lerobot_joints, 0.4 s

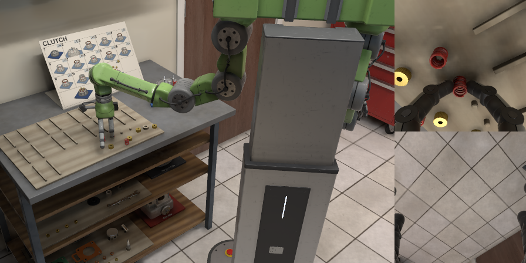R joints 20 -37 62 94 105 165 -6, 349 -296 86, 0 0 -100, 0 100 0, 126, tips 18 -74 147, 18 74 147, -18 74 147, -18 -74 147. L joints 79 -1 51 52 134 129 -110, 170 646 29, 0 0 -100, 97 25 0, 126, tips 18 102 129, 18 -104 128, -18 -14 147, -18 14 148. Torso joints 730. Base. Camera -1206 246 976, 83 3 -55, 6 -100 3
{"right_j1.pos": 20.4, "right_j2.pos": -37.4, "right_j3.pos": 61.9, "right_j4.pos": 93.7, "right_j5.pos": 104.8, "right_j6.pos": 164.9, "right_j7.pos": -5.5, "right_grip.pos": 100, "right_thumb_x.pos": 18.4, "right_thumb_y.pos": -73.8, "right_thumb_z.pos": 146.7, "right_index_x.pos": 18.4, "right_index_y.pos": 73.6, "right_index_z.pos": 146.7, "right_middle_x.pos": -18.4, "right_middle_y.pos": 73.6, "right_middle_z.pos": 146.7, "right_ring_x.pos": -18.4, "right_ring_y.pos": -73.6, "right_ring_z.pos": 146.7, "left_j1.pos": 78.7, "left_j2.pos": -0.7, "left_j3.pos": 51.2, "left_j4.pos": 52.3, "left_j5.pos": 133.7, "left_j6.pos": 128.7, "left_j7.pos": -110.4, "left_grip.pos": 100, "left_thumb_x.pos": 18.4, "left_thumb_y.pos": 102.2, "left_thumb_z.pos": 129.0, "left_index_x.pos": 18.4, "left_index_y.pos": -104.2, "left_index_z.pos": 127.7, "left_middle_x.pos": -18.4, "left_middle_y.pos": -13.8, "left_middle_z.pos": 147.4, "left_ring_x.pos": -18.4, "left_ring_y.pos": 14.0, "left_ring_z.pos": 147.8, "t1.pos": 729.7, "forward.pos": 0.0, "left.pos": 0.0, "turn_left.pos": 0.0}

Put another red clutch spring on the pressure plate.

{"right_j1.pos": 20.4, "right_j2.pos": -37.4, "right_j3.pos": 61.9, "right_j4.pos": 93.7, "right_j5.pos": 104.9, "right_j6.pos": 164.9, "right_j7.pos": -5.5, "right_grip.pos": 100, "right_thumb_x.pos": 18.4, "right_thumb_y.pos": -73.8, "right_thumb_z.pos": 146.7, "right_index_x.pos": 18.4, "right_index_y.pos": 73.6, "right_index_z.pos": 146.7, "right_middle_x.pos": -18.4, "right_middle_y.pos": 73.6, "right_middle_z.pos": 146.7, "right_ring_x.pos": -18.4, "right_ring_y.pos": -73.6, "right_ring_z.pos": 146.7, "left_j1.pos": 78.7, "left_j2.pos": -1.0, "left_j3.pos": 52.6, "left_j4.pos": 52.1, "left_j5.pos": 132.7, "left_j6.pos": 130.3, "left_j7.pos": -111.4, "left_grip.pos": 100, "left_thumb_x.pos": 18.4, "left_thumb_y.pos": 102.0, "left_thumb_z.pos": 129.4, "left_index_x.pos": 18.4, "left_index_y.pos": -104.9, "left_index_z.pos": 126.0, "left_middle_x.pos": -18.4, "left_middle_y.pos": -1.0, "left_middle_z.pos": 142.6, "left_ring_x.pos": -18.4, "left_ring_y.pos": 1.1, "left_ring_z.pos": 142.9, "t1.pos": 729.7, "forward.pos": 0.0, "left.pos": 0.1, "turn_left.pos": 0.0}
